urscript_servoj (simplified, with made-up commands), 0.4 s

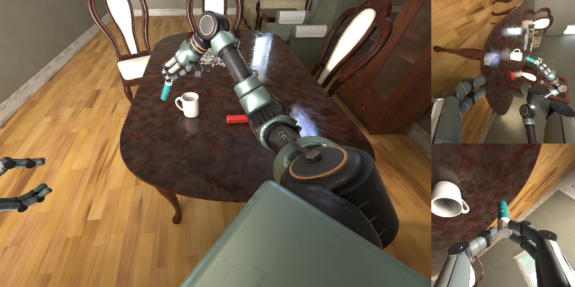R joints 46 44 80 62 -92 -84, 656 -448 252, 59 31 -74, -2 93 38, 16, tips 0 -16 145, 12 16 146, -12 18 146. L joints 37 -1 90 62 -99 128, 593 25 205, 14 -88 -45, 10 -44 89, 60, tips 0 39 146, 12 -38 147, -12 -38 146. Torso joints 598. Camera 107 -61 599, 45 -51 -73, -75 -66 0
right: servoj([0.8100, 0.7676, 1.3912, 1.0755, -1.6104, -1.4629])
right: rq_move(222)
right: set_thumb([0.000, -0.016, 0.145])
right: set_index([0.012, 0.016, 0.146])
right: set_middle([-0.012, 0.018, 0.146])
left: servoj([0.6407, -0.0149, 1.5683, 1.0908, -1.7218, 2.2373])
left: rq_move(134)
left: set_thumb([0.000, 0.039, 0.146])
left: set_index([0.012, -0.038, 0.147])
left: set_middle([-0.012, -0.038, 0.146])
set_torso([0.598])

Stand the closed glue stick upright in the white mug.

right: servoj([1.0590, 0.6315, 1.0834, 0.6058, -1.7228, -1.5422])
right: rq_move(252)
right: set_thumb([0.000, -0.006, 0.141])
right: set_index([0.012, 0.009, 0.144])
right: set_middle([-0.012, 0.009, 0.144])
left: servoj([0.6373, -0.0271, 1.6113, 1.0122, -1.7424, 2.2606])
left: set_middle([-0.012, -0.038, 0.147])
